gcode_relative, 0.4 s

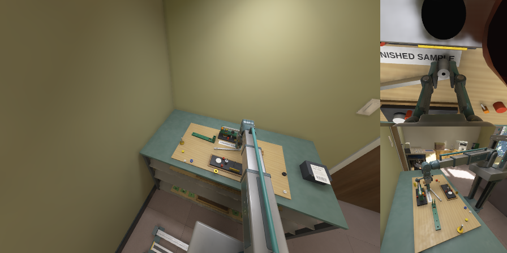R 759 78 41, 0 0 -100, 11 -99 0, 19. Base. Camera 32 201 844, 68 27 -69, 37 -93 0

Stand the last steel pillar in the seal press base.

G91 G1 X-25.9 Y1.2 Z40.3 A0.0 B0.0 C0.5 S0.0
